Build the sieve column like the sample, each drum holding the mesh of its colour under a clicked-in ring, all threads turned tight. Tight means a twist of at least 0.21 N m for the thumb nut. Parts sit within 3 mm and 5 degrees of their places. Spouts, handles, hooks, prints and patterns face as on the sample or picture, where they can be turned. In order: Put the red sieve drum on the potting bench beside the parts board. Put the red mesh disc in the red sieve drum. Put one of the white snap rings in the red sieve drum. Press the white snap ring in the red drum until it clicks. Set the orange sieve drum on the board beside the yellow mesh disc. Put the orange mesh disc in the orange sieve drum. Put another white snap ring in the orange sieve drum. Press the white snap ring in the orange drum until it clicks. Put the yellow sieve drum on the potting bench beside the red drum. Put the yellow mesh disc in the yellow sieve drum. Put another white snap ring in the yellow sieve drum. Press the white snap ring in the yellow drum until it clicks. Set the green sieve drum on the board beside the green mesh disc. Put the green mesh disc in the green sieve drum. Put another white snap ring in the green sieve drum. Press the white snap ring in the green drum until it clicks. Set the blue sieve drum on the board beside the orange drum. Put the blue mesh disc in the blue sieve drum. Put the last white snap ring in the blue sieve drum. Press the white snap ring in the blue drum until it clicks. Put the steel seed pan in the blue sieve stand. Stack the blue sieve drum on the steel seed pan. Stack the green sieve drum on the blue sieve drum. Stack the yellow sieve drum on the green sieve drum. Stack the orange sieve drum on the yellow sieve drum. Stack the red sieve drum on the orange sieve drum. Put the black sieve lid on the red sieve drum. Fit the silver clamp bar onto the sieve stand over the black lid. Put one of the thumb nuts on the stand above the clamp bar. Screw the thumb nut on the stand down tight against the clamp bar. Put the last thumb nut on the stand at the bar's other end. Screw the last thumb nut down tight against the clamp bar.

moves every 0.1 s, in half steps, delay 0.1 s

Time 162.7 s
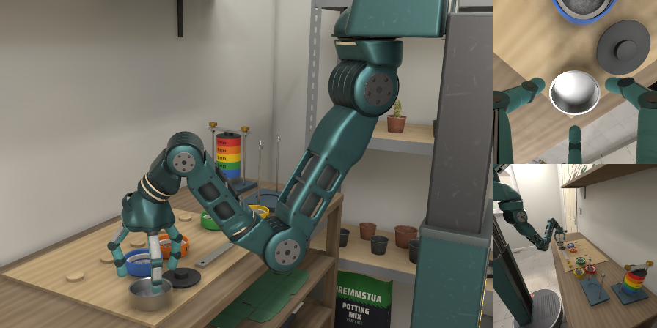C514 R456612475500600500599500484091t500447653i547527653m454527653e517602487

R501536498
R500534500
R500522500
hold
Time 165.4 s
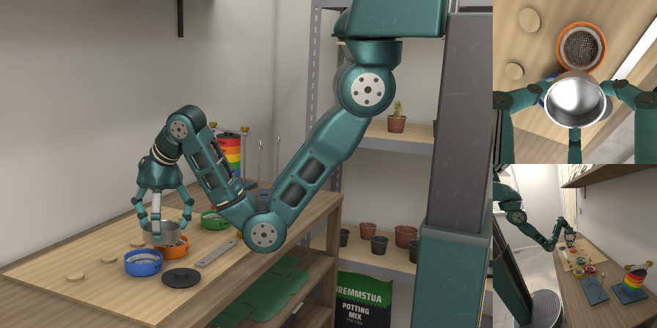C514 R455605517500600500585500448075t500454652i540523652m460523652e510600503

R498486605502534499500
R498488605502532499500
R498490605502530499500
R498490605502528499500
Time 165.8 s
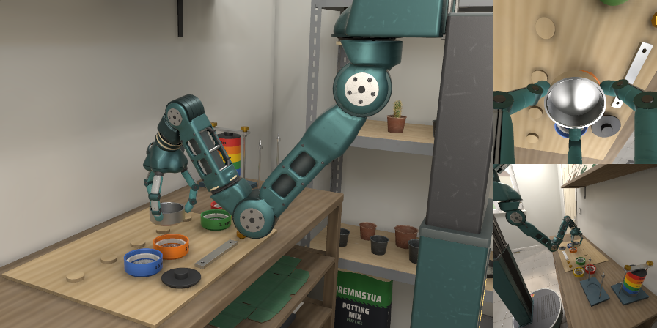C514 R455602539500600500570499429075t500454652i540523652m460523652e507597514

R496490606502528501500
R497492601501524502500
R497494595501520502500
R499496580500514500500
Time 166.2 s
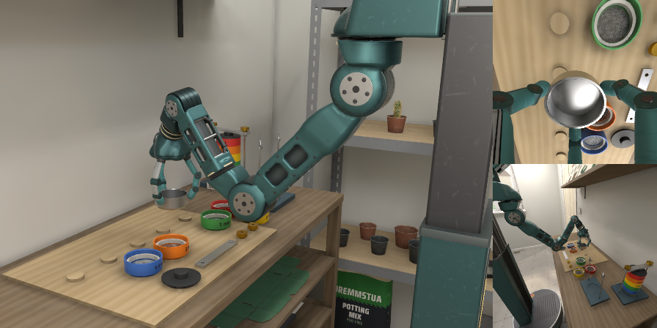C514 R455600561500600499556499417075t500454652i540523652m460523652e505592525

R499496559502508499500
R498496536
hold
R501498502m517489496
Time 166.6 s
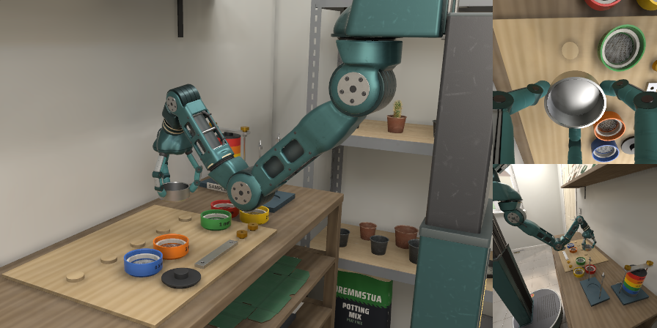C514 R455600572501600500551500414075t500454652i540523652m460523652e504588532

Rm517489496
Rm517489495
R500496500m516489495
R500488500m516489496e500488500
R500474500m516489496e500474500
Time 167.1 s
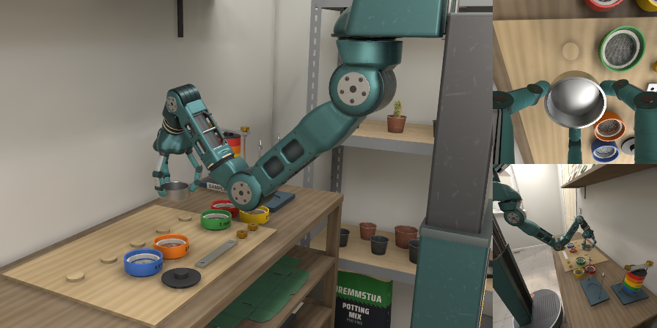C514 R455600572500600500551500414075t500454652i540523652m460523652e504588532

R500460500m516489496e500462500
R502450499m516489496e498454501
R500444500m516489496e497450503
R500450500m516489496e498452501
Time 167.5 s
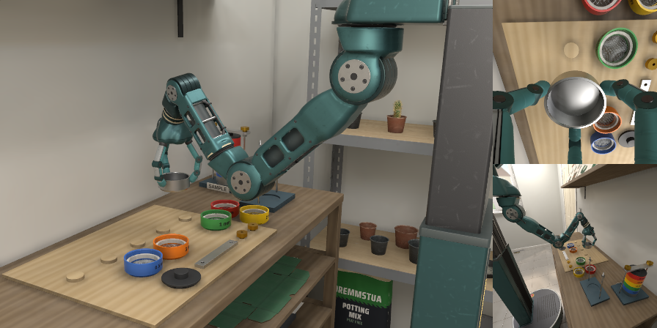C514 R455592572500600500551500414075t500454652i540523652m460523652e504581532

R500454500m516489496e500454500
R502456499m516489496e502456499
R500454500m516488496e500454500
R500456500m516488496e500456500
